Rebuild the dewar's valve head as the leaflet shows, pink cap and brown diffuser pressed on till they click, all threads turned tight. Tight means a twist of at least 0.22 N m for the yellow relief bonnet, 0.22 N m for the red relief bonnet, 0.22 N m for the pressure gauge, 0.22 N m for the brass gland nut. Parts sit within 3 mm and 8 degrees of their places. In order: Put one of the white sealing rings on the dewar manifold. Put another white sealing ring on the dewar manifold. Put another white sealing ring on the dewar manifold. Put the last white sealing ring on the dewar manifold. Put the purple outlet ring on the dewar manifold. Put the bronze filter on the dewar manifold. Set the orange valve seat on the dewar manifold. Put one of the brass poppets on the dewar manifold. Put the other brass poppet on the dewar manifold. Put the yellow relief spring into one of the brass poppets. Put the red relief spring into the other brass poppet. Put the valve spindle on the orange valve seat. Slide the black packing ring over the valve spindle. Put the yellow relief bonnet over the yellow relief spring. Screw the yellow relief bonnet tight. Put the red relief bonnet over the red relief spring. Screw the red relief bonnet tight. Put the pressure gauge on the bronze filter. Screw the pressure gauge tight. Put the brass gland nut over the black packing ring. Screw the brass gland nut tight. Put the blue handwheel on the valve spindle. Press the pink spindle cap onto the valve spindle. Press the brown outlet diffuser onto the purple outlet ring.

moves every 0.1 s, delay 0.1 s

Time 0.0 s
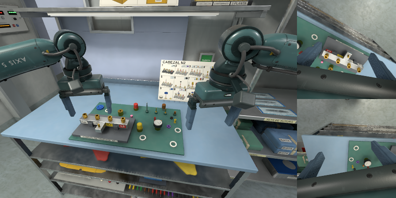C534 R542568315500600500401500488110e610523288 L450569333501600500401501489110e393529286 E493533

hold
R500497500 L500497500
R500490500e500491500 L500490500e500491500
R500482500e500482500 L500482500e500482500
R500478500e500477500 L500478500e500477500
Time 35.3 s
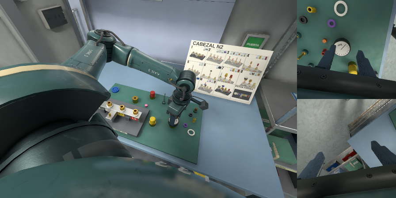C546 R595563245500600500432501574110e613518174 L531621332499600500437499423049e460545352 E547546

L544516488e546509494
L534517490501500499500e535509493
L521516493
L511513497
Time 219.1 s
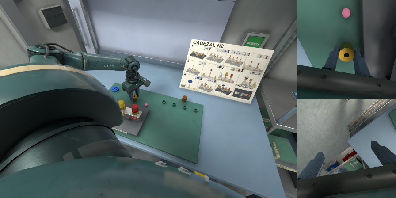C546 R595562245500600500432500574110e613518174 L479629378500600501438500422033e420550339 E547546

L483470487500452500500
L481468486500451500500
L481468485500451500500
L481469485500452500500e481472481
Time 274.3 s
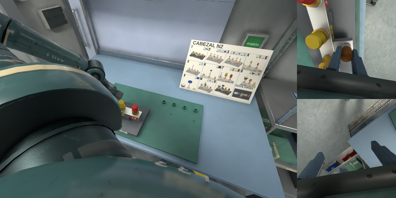C546 R595562246500600500432500574110e613519174 L453615341500600501437501422024e404509317 E547546

hold
L500510500
hold
L500509500
L500505500
L500501500
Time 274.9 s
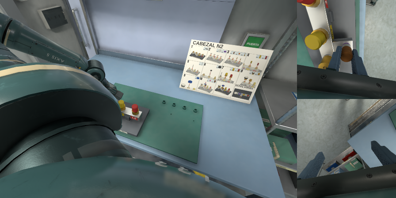C546 R595562246500600500432500574110e613519174 L453615341500600501437501422024e404509317 E547546

L500499500
L500498500
hold
hold
L500500500500500500500
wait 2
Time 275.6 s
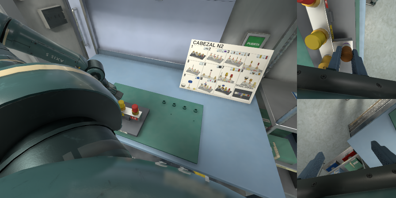C546 R595562245500600500432500574110e613519174 L453615340500600501437501422024e404508316 E547546

hold
L500500500500500500510
hold
hold
hold
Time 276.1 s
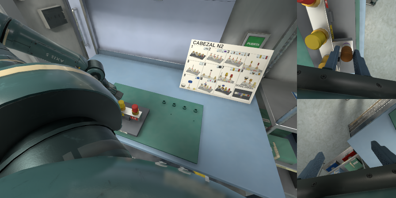C546 R595562245500600500432500574110e613519174 L453615340500600501437501422034e404508316 E547546

L500497500
L500490500499500500500
L500481500
L501469500
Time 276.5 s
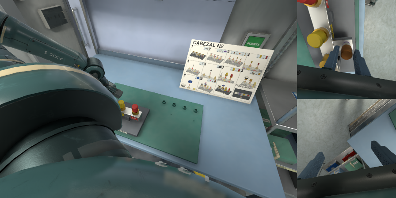C546 R595562245500600500432500574110e613519174 L453612340500600500437500422034e404507315 E547546

L503460499500500500526
L510456496
L519458493
L527463491
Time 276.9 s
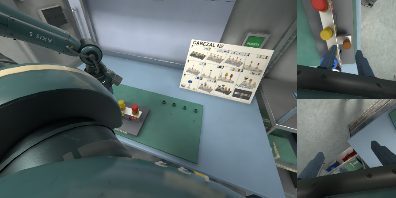C546 R595562245500600500432500574110e613519174 L456595339500600500437500423049e403501306 E547546

L530469490
L529476490
L524483491
L517490493
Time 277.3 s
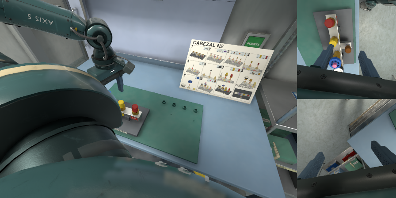C546 R595562245500600500432500574110e613519174 L467583335499600500437500423060e404500306 E547546

L511494496500500499500
hold
hold
L500500500
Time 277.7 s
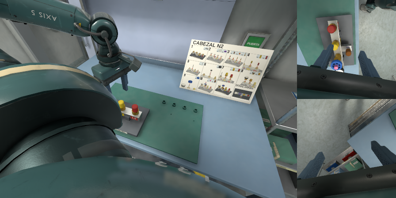C546 R595562245500600500432500574110e613519174 L471581333500600500437500423060e405501309 E547546

hold
hold
hold
hold
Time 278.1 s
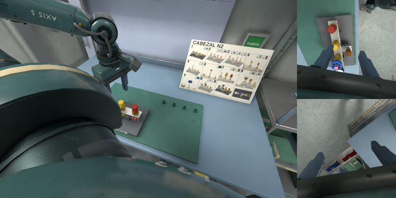C546 R595562245500600500432500574110e613519174 L471581333500600500437500423060e404501309 E547546

hold
hold
hold
hold
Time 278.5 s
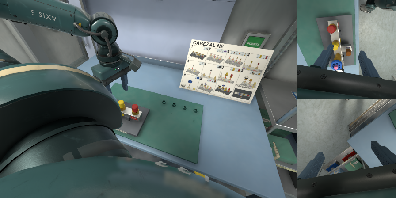C546 R595562245500600500432500574110e613519174 L471581333500600500437500423060e404501309 E547546

done
